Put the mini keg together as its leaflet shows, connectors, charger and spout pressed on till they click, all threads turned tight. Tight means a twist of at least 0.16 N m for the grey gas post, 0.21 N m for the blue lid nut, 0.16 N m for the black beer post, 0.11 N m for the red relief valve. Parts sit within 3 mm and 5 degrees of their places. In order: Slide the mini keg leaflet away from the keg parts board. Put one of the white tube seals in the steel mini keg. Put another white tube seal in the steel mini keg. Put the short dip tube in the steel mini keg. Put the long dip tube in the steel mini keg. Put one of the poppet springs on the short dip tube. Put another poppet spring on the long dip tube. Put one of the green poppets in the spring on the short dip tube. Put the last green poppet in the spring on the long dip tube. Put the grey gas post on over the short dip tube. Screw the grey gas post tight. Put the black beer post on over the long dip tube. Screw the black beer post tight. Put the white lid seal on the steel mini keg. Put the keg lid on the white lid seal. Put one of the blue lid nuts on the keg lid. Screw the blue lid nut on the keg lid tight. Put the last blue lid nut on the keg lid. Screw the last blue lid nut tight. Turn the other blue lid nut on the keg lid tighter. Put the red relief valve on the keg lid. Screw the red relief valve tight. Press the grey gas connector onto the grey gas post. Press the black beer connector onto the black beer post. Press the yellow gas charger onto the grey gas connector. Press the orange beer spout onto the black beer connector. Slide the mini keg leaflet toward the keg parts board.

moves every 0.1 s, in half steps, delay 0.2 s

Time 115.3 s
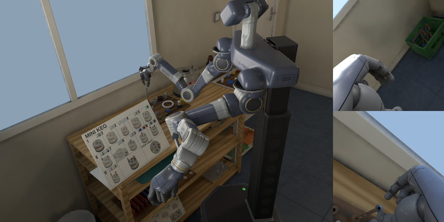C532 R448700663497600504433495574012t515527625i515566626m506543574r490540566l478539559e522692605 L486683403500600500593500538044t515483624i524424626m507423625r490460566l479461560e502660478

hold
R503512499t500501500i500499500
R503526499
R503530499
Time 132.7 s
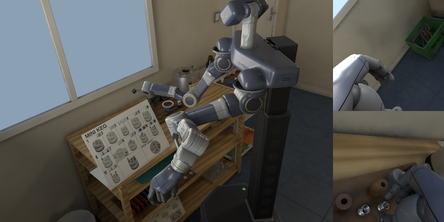C532 R455740657500600504513496599012t515528624i515566626m506544574r490540566l479540559e523696596 L486683403500600500593500538044t515483624i524424626m507423625r490460566l479461560e502660478

Rt500504500i501493499
Rt500504500i501494500
Rt500503499i500496499
Rt501507497i501493497m500500498r500500498l500500499
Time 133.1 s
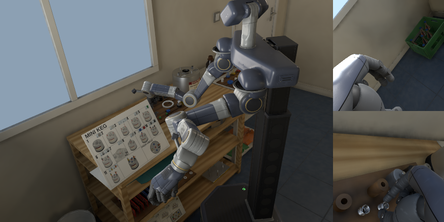C532 R455740657500600504513496599004t515533625i516558626m506544574r490540566l479540559e523696596 L486683403500600500593500538044t515483624i524424626m507423625r490460566l479461560e502660478

Rt501512496i502489495m500500497r500500497l500500497
Ri502490496m500500497
Ri502490497m500500497r500500497l501500498
Rm500500497r500500497l501501498
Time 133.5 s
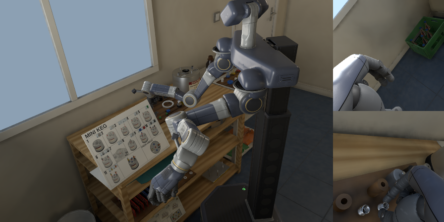C532 R455740657501600503513496599002t515533624i516557625m506544571r490540564l479540557e523696596 L486683403500600500593500538044t515483624i524424626m507423625r490460566l479461560e502660478

Rt502511497m500500497r500500497l501501498
hold
R504488502i501489496m500500497r500500497l500500498
R505468503
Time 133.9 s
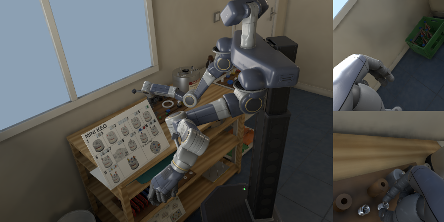C532 R455740657501600503513496599002t515534624i517558626m507544568r490540561l479540555e523696596 L486683403500600500593500538044t515483624i524424626m507423625r490460566l479461560e502660478

R512446508500498500500
R525428518500492500500m500500497r500501498l500501498
R542424533500488500500
R556430546500484500500
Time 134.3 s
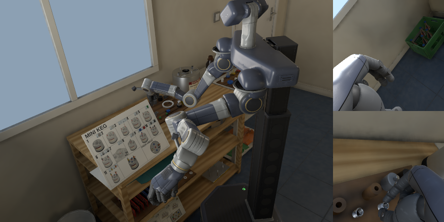C532 R457729660500600504510496599002t515534624i516557625m507544565r490540558l479541553e524696596 L486683403500600500593500538044t515483624i524424626m507423625r490460566l479461560e502660478

R565440554500482500500m500501499r499501499
R569446556500480500500
R568448558500480500500
R568448558500480500500r500502499
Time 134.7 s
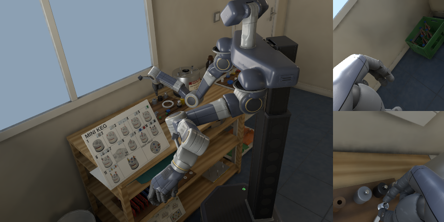C532 R468717669500600504499496600003t515534624i516557625m507545563r490541557l479541551e529699600 L486683403500600500593500538044t515483624i524424626m507423625r490460566l479461560e502660478

R570448559500480500500
R571448557500480500500
R569448556500480500500
R569448556500478500500
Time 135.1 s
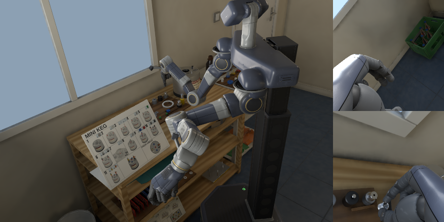C532 R483706682499600503484496599003t515534624i516557625m507545563r490543556l478542551e531698606 L486683403500600500593500538044t515483624i524424626m507423625r490460566l479461560e502660478

R569448556500478500500
R569448556500480500500
R560458547500484500500
R544478533500488500500
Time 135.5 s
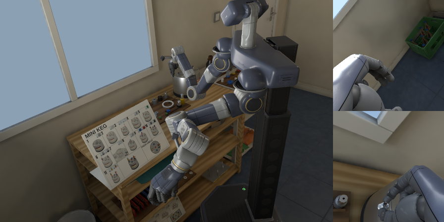C532 R498694695499600503468497595003t515534624i516557625m507545563r490543556l478541551e531694617 L486683403500600500593500538044t515483624i524424626m507423625r490460566l479461560e502660478

R527496519500492500500
R510504507
R502508501
R501510498
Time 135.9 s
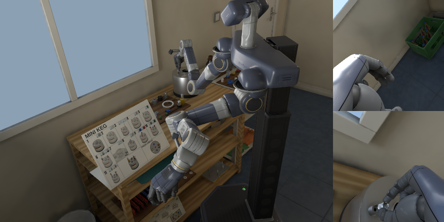C532 R506691701498600503460497592003t515534624i516557625m507545563r490543556l478541551e532692622 L486682403500600500593500538044t515483624i524424626m507423625r490460566l479461560e502660478

hold
hold
hold
R501510498
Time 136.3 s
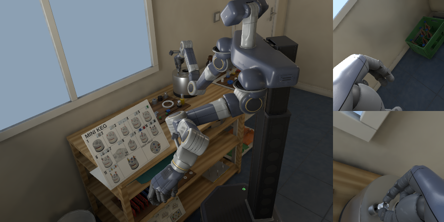C532 R506692701498600503460497592003t515534624i516557625m507545563r490543556l478541551e532692621 L486683403500600500593500537044t515483624i524424626m507423625r490460566l479461560e502660478

R501520498
R501520498
R503512499
hold
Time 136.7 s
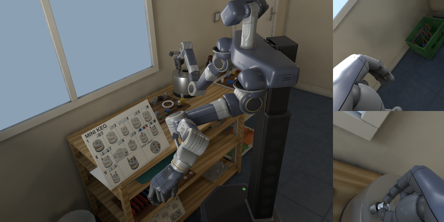C532 R505696701498600503460497592003t515534624i516557625m507545563r490543556l478541551e533694619 L486683403500600500593500538044t515483624i524424626m507423625r490460566l479461560e502660478

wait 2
Rt501506498i501495498
Rt500501500i500499500
Rt500498500i500501500
Rt500497500i500502500
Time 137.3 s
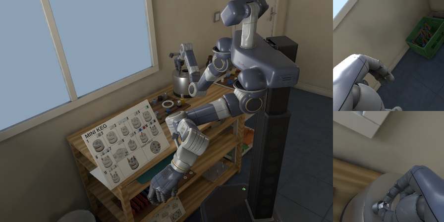C532 R506696701498600503460497592004t515533624i516558626m507545563r490543556l478541551e534694619 L486683403500600500593500538044t515483624i524424626m507423625r490460566l479461560e502660478

Rt500496500i499504500
Rt500495500i499507500m500500502r500499502l500499502
Rt500497500m500498506r500497503l500499504
Rt500499500m500499504r500498506l500499503
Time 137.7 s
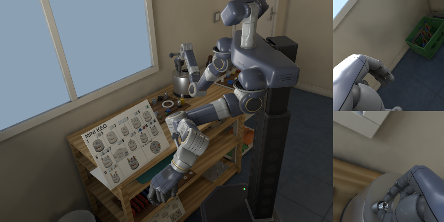C532 R506696701498600503460497592010t515529624i515563626m507545563r490543556l478541552e534694619 L486682403500600500593500538044t515483624i524424626m507423625r490460566l479461560e502660478

Rm500499506r500499503l501499505
Rm499500505r500500502
R501488498m499500505r500500502l501499504
R501468498l500500502
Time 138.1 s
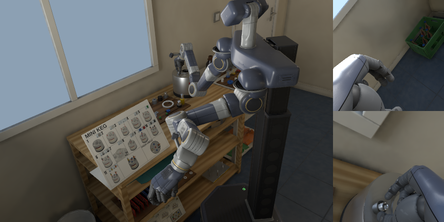C532 R506696701498600503460497592012t515528624i515566626m507543570r490540561l479540557e534694619 L486682403500600500593500538044t515483624i524424626m507423625r490460566l479461560e502660478

R486470487500496500500m500500502r500500502
R460496466500492500500r500500502l500500501
R440522448500488500500r500500502
R434536443500488500500r500500502
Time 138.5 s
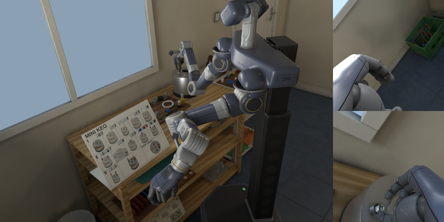C532 R503692699498600503459497591012t515528624i515567626m506543573r490540564l479539559e532693619 L486682403500600500593500538044t515483624i524424626m507423625r490460566l479461560e502660478

R432542442502486501500
R432546442500486500500
R432546442500486500500
R432546442500486500500
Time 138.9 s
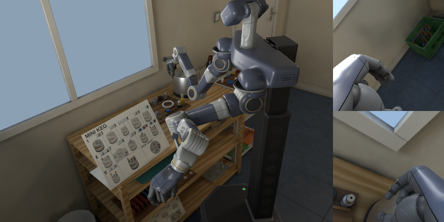C532 R488701687498600503450496586012t515528624i515567626m506543574r490540566l479539560e533698610 L486683403500600500593500538044t515483624i524424626m507423625r490460566l479461560e502660478

R432546442500486500500
R431546444499488502500
R431546444499488502500
R432546442500486500500
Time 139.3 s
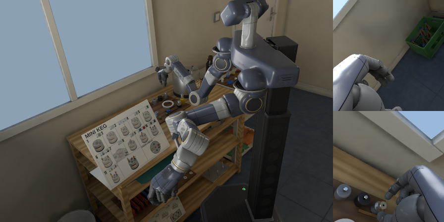C532 R471712673498600503440497580012t515528624i515567626m506543574r490540566l479539560e534701603 L486683403500600500593500538044t515483624i524424626m507423625r490460566l479461560e502660478

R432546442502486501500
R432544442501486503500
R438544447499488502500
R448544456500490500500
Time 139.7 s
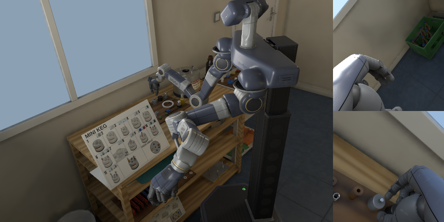C532 R455723660498600503432496573012t515528624i515567626m506543574r490540566l479539560e534702598 L486683403500600500593500538044t515483624i524424626m507423625r490460566l479461560e502660478

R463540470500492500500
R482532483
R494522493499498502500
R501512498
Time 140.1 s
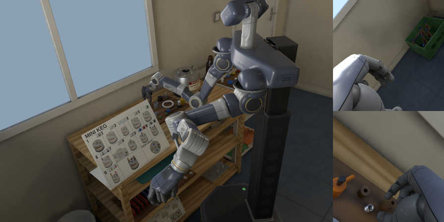C532 R447731653498600502428497570012t515528624i515567626m506543574r490540566l479539560e532702597 L486683403500600500593500538044t515483624i524424626m507423625r490460566l479461560e502660478

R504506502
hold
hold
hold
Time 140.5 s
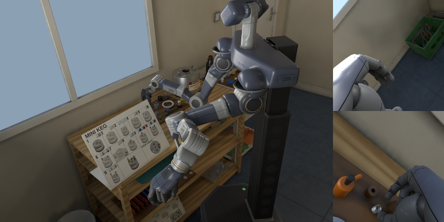C532 R446734653498600502428497569012t515528624i515567626m506543574r490540566l479539560e533702597 L486683403500600500593500538044t515483624i524424626m507423625r490460566l479461560e502660478

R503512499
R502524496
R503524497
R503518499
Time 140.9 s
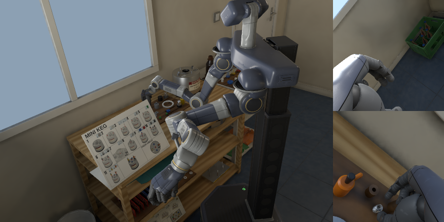C532 R446737653498600502428497569012t515528624i515567626m506543574r490540566l479539560e534702596 L486683403500600500593500538044t515483624i524424626m507423625r490460566l479461560e502660478

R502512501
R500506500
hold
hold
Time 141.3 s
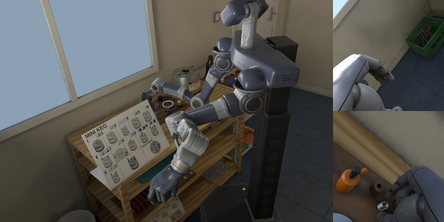C532 R446740653498600502428497569012t515528624i515567626m506543574r490540566l479539560e534703596 L486683403500600500593500538044t515483624i524424626m507423625r490460566l479461560e502660478

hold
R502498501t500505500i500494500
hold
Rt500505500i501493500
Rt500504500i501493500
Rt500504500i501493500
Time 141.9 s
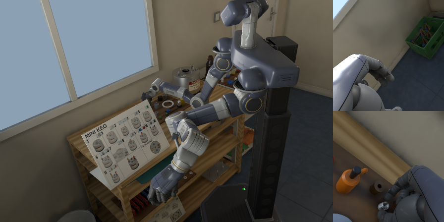C532 R446740653498600502428497569005t515532624i515561626m506543574r490540566l479539560e534703596 L486683403500600500593500538044t515483624i524424626m507423625r490460566l479461560e502660478

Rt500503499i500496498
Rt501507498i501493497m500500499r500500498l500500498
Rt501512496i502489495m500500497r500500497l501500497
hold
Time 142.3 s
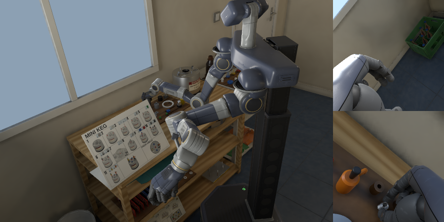C532 R446740653498600502428497569003t515532625i516558626m506543574r490540566l479539560e534703596 L486683403500600500593500538044t515483624i524424626m507423625r490460566l479461560e502660478

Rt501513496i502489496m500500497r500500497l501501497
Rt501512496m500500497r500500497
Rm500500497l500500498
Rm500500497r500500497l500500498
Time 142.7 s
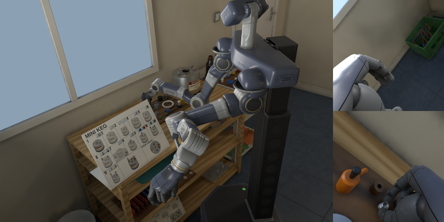C532 R446740653498600502428497569002t515534624i516558625m506544570r490540561l479540556e534703596 L486683403500600500593500538044t515483624i524424626m507423625r490460566l479461560e502660478

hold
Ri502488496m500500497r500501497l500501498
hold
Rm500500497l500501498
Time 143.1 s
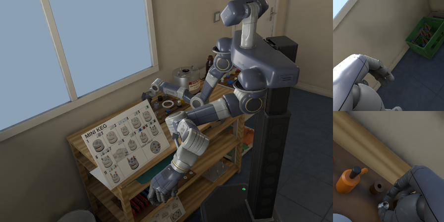C532 R446740653498600502428497569002t515534624i516558625m506544566r490541558l479541553e534703596 L486683403500600500593500538044t515483624i524424626m507423625r490460566l479461560e502660478

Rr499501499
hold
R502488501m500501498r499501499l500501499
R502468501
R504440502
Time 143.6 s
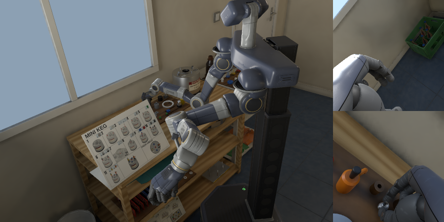C532 R446740653498600502428497569002t515534624i516558626m506544564r490542557l478541551e534703596 L486683403500600500593500538044t515483624i524424626m507423625r490460566l479461560e502660478

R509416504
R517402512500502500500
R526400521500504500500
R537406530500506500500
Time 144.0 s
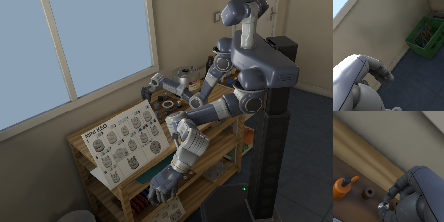C532 R447725653497600502428496569002t515534624i516558626m506545562r490542556l478542551e531701598 L486683403500600500593500538044t515483624i524424626m507423625r490460566l479461560e502660478

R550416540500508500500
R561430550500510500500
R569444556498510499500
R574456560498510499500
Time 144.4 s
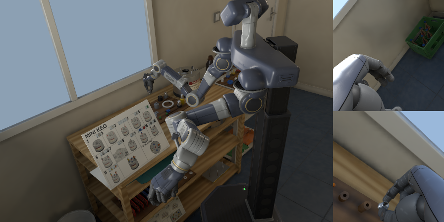C532 R456706661497600503432496573002t515534624i516558626m506545562r490542556l478542551e528698602 L486683403500600500593500538044t515483624i524424626m507423625r490460566l479461560e502660478

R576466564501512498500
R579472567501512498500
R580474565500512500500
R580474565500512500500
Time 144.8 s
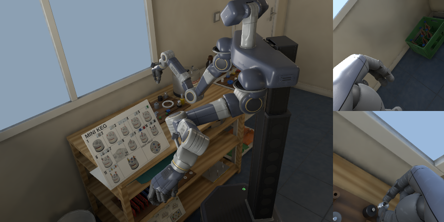C532 R474696677498600503439496579002t515534624i516558626m506545562r490542556l478542551e528696609 L486683403500600500593500538044t515483624i524424626m507423625r490460566l479461560e502660478

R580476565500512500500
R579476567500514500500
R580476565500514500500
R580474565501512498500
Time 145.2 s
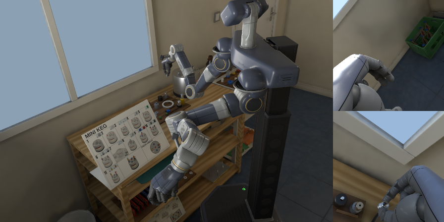C532 R491691691498600503447496585002t515534624i516558626m506545562r490542556l478542551e529693617 L486683403500600500593500538044t515483624i524424626m507423625r490460566l479461560e502660478

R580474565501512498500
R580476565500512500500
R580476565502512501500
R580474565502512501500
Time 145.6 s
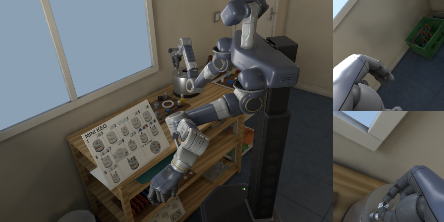C532 R506687704499600503454497589002t515534624i516558626m506545562r490542556l478542551e531687627 L486682403500600500593500538044t515483624i524424626m507423625r490460566l479461560e502660478

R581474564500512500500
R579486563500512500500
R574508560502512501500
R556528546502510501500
